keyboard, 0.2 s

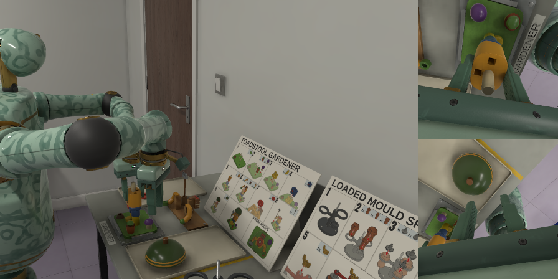R -133 457 924, 0 100 1, -23 1 -97, 37. L -237 539 1169, 0 100 -1, -90 0 -44, 43. Base. Camera 654, 0 29 96, 100 -1 0

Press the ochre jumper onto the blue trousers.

L> f1 x10
